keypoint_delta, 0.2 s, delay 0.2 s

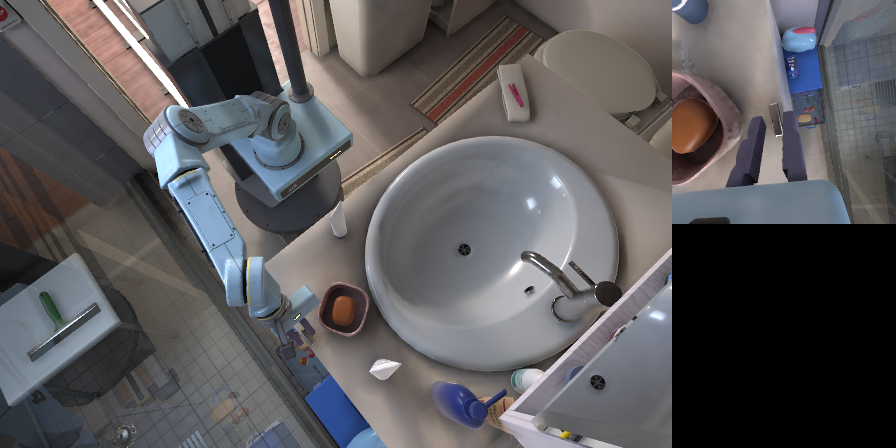R -139 863 71, 37 82 -43, -76 1 -65, 20. Camera 1755, -7 94 34, 100 8 0

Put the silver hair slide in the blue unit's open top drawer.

R500509502502501502502501501
